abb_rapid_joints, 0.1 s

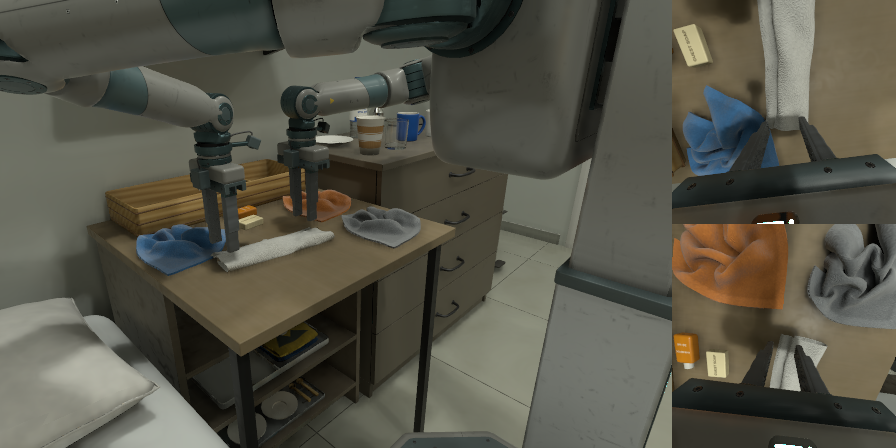R joints 72 21 -91 101 -108 86 -10, 551 -38 811, 0 0 -100, -100 -2 0, 40. L joints 84 39 -108 109 78 -71 -16, 548 188 809, 0 0 -100, -100 -1 0, 55. Torso joints 715. Base. Camera -176 597 1160, 65 -67 -37, -72 -70 -1
T_ROB_R: MoveAbsJ [72.2,21.2,-90.8,101.3,-108.1,86.2,-10.5], vmax, fine, tool0;
T_ROB_R: g_MoveTo 39.7;
T_ROB_L: MoveAbsJ [84.1,38.6,-107.7,109.3,77.7,-71.4,-16.2], vmax, fine, tool0;
T_ROB_L: g_MoveTo 55.0;
Set_torso [715.0];
Set_base [0.0,0.0,0.0];

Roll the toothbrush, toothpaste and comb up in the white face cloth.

T_ROB_R: MoveAbsJ [71.9,20.8,-90.8,101.1,-108.3,86.3,-9.2], vmax, fine, tool0;
T_ROB_R: g_MoveTo 36.7;
T_ROB_L: MoveAbsJ [83.9,38.8,-107.7,109.0,77.7,-71.2,-16.7], vmax, fine, tool0;
T_ROB_L: g_MoveTo 52.0;
Set_base [0.0,-0.2,0.0];
